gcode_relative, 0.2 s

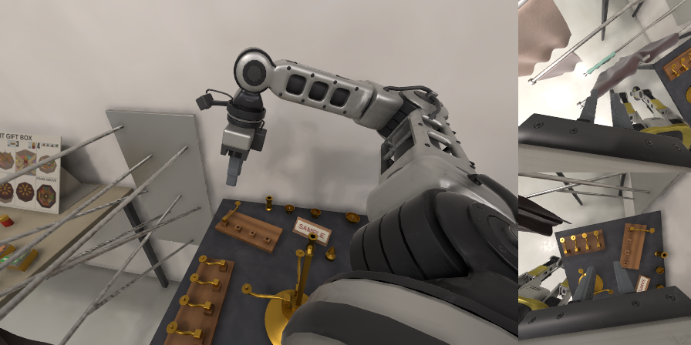R 366 -315 321, 18 12 -98, 52 -85 -1, 33. L 335 300 371, 19 -7 -98, -34 -94 0, 24. Base. Head -51 33. Camera 97 -69 558, 53 -65 -54, -78 -63 0

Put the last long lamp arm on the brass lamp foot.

T1 G91 G1 X23.6 Y-10.9 Z-36.3 A0.8 B-1.1 C11.7 S33.0
